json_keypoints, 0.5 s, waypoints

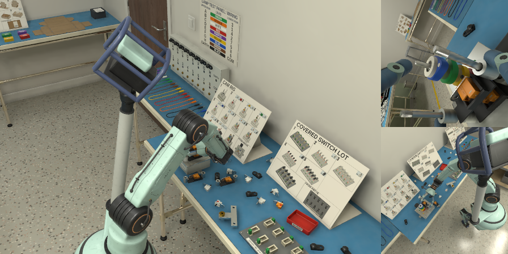R 242 534 145, -40 85 -34, 12 -31 -94, 109, tips 0 -54 148, 60 27 148, -62 28 147. Base. Camera 88 -1042 1284, 7 83 -55, 100 -9 -1
{"arm": {"points": [290.0, 431.8, 185.4, 233.7, 554.3, 206.2, 249.6, 513.8, 84.2], "thumb": [0.0, -54.0, 147.9], "index": [60.2, 27.3, 147.8], "middle": [-62.2, 28.1, 147.4]}, "base": [0.0, 0.0, 0.000]}

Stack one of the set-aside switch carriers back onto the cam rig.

{"arm": {"points": [290.3, 431.9, 169.1, 234.5, 551.8, 184.6, 248.9, 517.1, 75.5], "thumb": [0.0, -53.9, 147.9], "index": [41.3, 23.9, 149.2], "middle": [-43.2, 24.2, 149.4]}, "base": [-0.1, 0.0, 0.000]}
